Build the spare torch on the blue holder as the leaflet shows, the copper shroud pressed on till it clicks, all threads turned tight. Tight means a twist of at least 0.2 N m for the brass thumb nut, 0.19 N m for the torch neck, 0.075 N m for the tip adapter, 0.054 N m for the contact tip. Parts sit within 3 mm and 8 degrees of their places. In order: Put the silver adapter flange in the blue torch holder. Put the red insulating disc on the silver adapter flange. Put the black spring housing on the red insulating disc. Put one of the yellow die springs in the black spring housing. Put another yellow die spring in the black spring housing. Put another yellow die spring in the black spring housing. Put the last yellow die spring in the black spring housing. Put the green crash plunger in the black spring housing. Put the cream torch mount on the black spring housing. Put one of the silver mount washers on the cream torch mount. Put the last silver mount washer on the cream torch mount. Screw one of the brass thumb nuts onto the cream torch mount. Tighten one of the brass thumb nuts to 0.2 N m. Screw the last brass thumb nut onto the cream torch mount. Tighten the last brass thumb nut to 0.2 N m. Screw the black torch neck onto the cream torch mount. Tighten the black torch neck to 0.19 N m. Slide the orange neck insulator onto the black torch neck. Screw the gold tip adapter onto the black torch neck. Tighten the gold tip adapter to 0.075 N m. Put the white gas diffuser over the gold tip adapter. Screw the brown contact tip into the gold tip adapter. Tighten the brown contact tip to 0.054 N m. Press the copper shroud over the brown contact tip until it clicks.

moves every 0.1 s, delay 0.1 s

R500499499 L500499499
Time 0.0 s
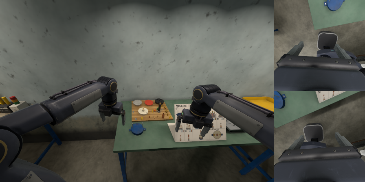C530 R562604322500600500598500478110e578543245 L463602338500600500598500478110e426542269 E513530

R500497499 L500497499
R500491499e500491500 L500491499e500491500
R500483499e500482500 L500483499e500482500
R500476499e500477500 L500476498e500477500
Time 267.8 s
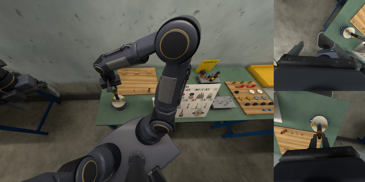C559 R458630327500600500405500469017e521530303 L394590289500600500585500553110e415531213 E468559

hold
hold
hold
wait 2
R501499499500517500500
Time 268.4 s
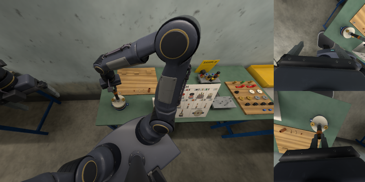C559 R458630326500600500406500465011e521531303 L394590289500600500585500553110e415531213 E468559

R501499499500536500500e495498492
R501499499500548500500
R501499499500553500500
R501499499500556500500
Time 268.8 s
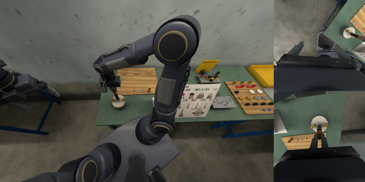C559 R458630326500600500400500507011e519530301 L394590289500600500585500553110e415531213 E468559

R501499499500557501500
R501499499500557501500e492497488
R501499499500556500500
R501499499500557500500
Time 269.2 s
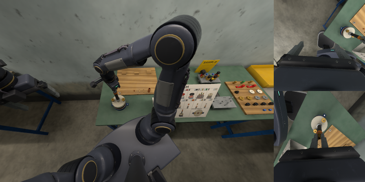C559 R458631326500600500437500578011e517529297 L394590289500600500585500553110e415531213 E468559

R501499499500557500500
R501499499500558500500
R501499499500557500500e490500485
R501499499500557500500
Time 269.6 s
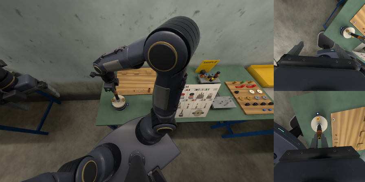C559 R458631326500600500505500600011e514528292 L394591289500600500585500553110e415531213 E468559

R501500499500556500500
R501500499500556500500e487500484
R501500499500556500500
R501500499500557500500
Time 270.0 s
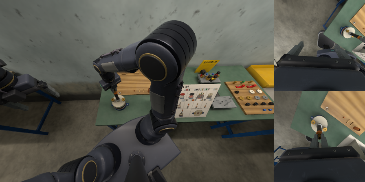C559 R458630326500600500583500555011e509528285 L394590289500600500585500553110e415531213 E468559

R501500499500556500500e483503480
R502500499500556500500
R502500499500558500500
R502500499500557500500
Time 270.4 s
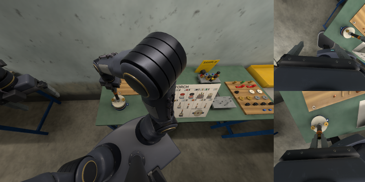C559 R458631326500600500597500475011e502530277 L394590289500600500585500553110e415531213 E468559

R501500499500557500500e476510476
R502500499500556500500
R502500499500556500500
R502500499500556499500
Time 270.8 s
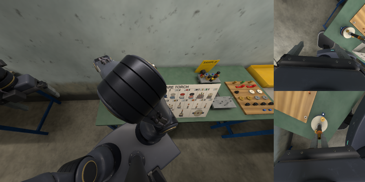C559 R458631327500600500546500411011e493533268 L394591289500600500585500553110e415531213 E468559

R502500499500557499500
R502500499500552500500
R502500499500545500500
R501500499500527499500
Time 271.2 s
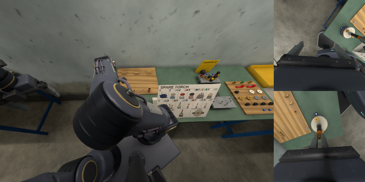C559 R458631327500600500468500405011e484540259 L394591289500600500585500553110e415531213 E468559

hold
R501500500500502500500
hold
R501500500500501500500
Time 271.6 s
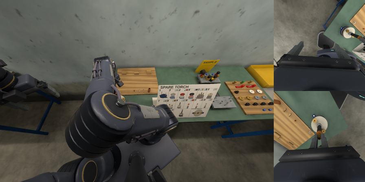C559 R458631327500600500447500415011e480543257 L394591289500600500585500553110e415531213 E468559

R501500500500508500500
R501499500500515501500
R501499500500512501500
hold
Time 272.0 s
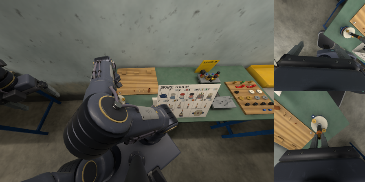C559 R458631327500600500438500422011e479544257 L394591289500600500585500553110e415531214 E468559

hold
R502499499501508500500
R502499499501515500500
R502499500500512500500e492508495
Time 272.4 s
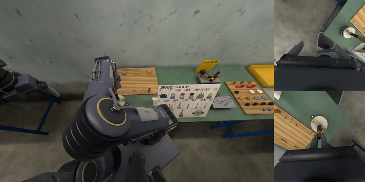C559 R458631327500600500429500429011e478545256 L394591289500600500585500553110e415531213 E468559

hold
hold
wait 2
R501499500500501500510
hold
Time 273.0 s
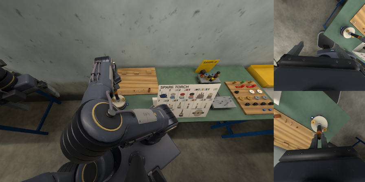C559 R458630327500600500425500434011e476547255 L394590289500600500585500553110e415531214 E468559

hold
hold
hold
R502500499
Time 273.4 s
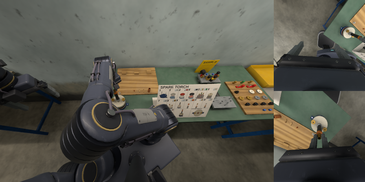C559 R458630327500600500424500435021e476547255 L394590289500600500585500553110e415531214 E468559

hold
hold
hold
R501491500
R501482501500496500500
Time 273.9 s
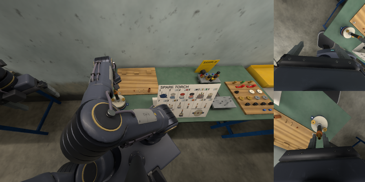C559 R458630327500600500424500435021e476547255 L394590289500600500585500553110e415531214 E468559

R501479505500483500500
R501482511500468500500
R500489517500457500500
R499496520500452500508
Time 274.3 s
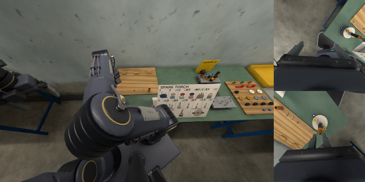C559 R458624328500600500436500423021e481542258 L394590289500600500585500553110e415531214 E468559

R499501520500450500500
R500503518500451500500
R500504516500453501500
R500505515500455501500
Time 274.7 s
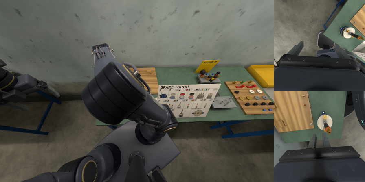C559 R457623337501600500510500400021e487536271 L394590289500600500585500553110e415531213 E468559

R499506516500454500500
R499509518501452500500e505499527
R499513518500453500500e503501527
R499519519500455500500e500504530
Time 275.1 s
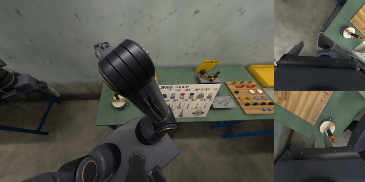C559 R456626344500600500570500428029e491534283 L394590289500600500585500553110e415531213 E468559

R499533518500471501500e490510528
R500547515500489501500
R501559508
R501563502
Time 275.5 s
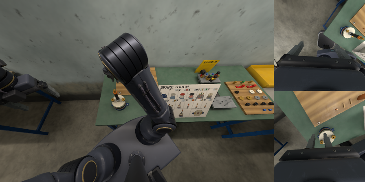C559 R456640352500600500594500465029e487538295 L394590289500600500585500553110e415531213 E468559

R501564499
R501559499
R502549499
R502537499
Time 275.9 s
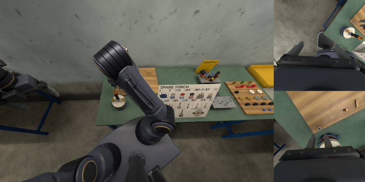C559 R456666353500600500594500465029e477549305 L394590289500600500585500553110e415531213 E468559

R501524499
R501514499
R501506500
hold
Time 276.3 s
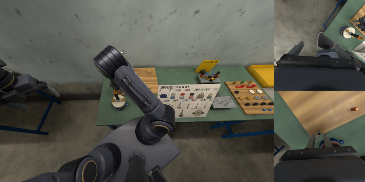C559 R456678353500600500593500465029e473556311 L394590288500600500585500553110e415531213 E468559

hold
hold
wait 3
R500507500
R499514500
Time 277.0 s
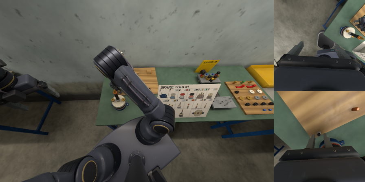C559 R456679353500600500593500464029e473556311 L394590289500600500585500553110e415531213 E468559

R500514500
R501510500
hold
R501501499
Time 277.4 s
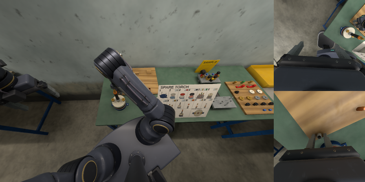C559 R456684353500600500593500464029e471560313 L394590289500600500585500553110e415531213 E468559

hold
R501500499500499500482
hold
R501499500500500500500
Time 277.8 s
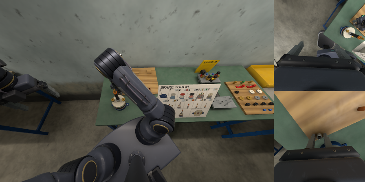C559 R456685353500600500594500465029e471560314 L394590289500600500585500553110e415531213 E468559

R501499500
hold
hold
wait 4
R501487500500499500500
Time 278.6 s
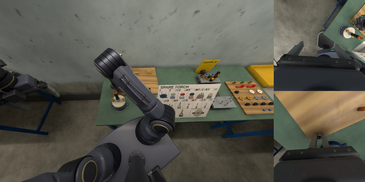C559 R456685353500600500594500465016e471560314 L394590289500600500585500553110e415531213 E468559

R501472500500498500500
R500455499500495500500
R501444499500493500500e518469476
R501438499500491500500e523469474
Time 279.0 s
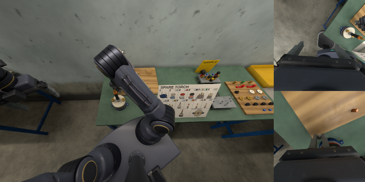C559 R456674353500600500595500468016e475553309 L394590288500600500585500553110e415531213 E468559

R501437499500490500500e526472477
R501435499500489499500
R502436495500488499500
R503442484500488500500
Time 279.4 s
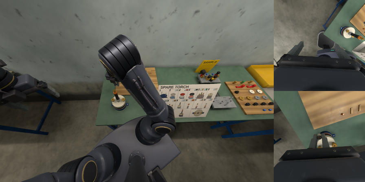C559 R455651353499600500598501480016e486540299 L394590289500600500585500553110e415531213 E468559

R504450472500489500500
R505463459500491499500
R505477452500492499500
R505488456499494500500
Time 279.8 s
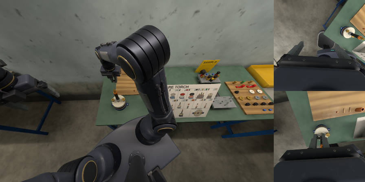C559 R457627342500600501600500498016e501531288 L394590289500600500585500553110e415531213 E468559

R504494467499497500500
R503499479
R502503488
hold
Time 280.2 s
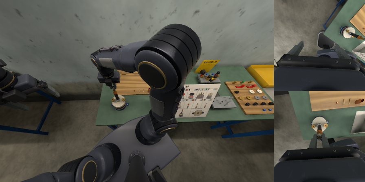C559 R458623328500600500600500504016e510528282 L394590289500600500585500553110e415531214 E468559

R501501498
hold
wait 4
R501500499
R501501499
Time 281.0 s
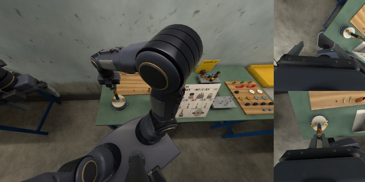C559 R458624327500600500600500504016e510528281 L394590289500600500585500553110e415531213 E468559

R501502499
R501502499
R501502499
hold
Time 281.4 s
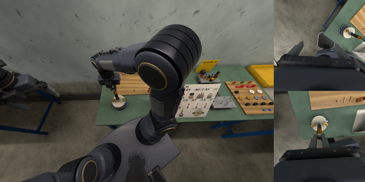C559 R458625326500600500600500504016e509528281 L394590289500600500585500553110e415531213 E468559

R501502500
R501502500
R501499499
hold
hold
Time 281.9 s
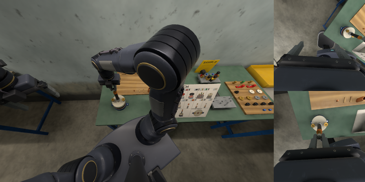C559 R458626327500600500600500504016e509528282 L394590289500600500585500553110e415531214 E468559

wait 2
R501500500
hold
R501500500
R501501501
R502501501
R502501501
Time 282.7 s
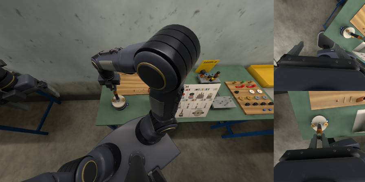C559 R458626327500600500600500504016e509528282 L394590289500600500585500553110e415531213 E468559

R502501501
hold
hold
R501501499
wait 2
R501501498
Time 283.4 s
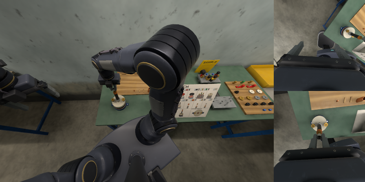C559 R458626327500600500600500504016e509528282 L394590289500600500585500553110e415531214 E468559

R501501497
R501501496500499500500
R501501496
hold
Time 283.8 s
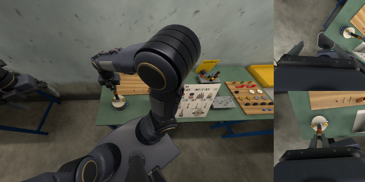C559 R458626326500600500600500504016e509528281 L394590289500600500585500553110e415531213 E468559

hold
R501500498
hold
R501500499
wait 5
R501501499
R501503499
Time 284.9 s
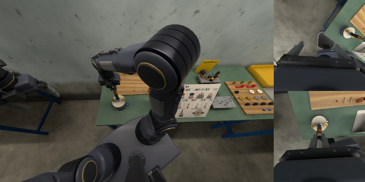C559 R458626326500600500600500504016e509528281 L394590289500600500585500553110e415531213 E468559

R501505498
R501506498
R501506498
R501497499
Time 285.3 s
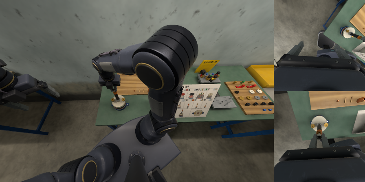C559 R458628326500600500600500504016e508528282 L394590289500600500585500553110e415531213 E468559

hold
R501496499
hold
hold
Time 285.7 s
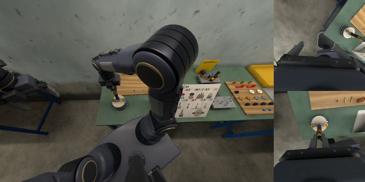C559 R458627326500600500600500504016e508528282 L394590289500600500585500553110e415531213 E468559

hold
R501499499
R501498499
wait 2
R501501499
R501502499
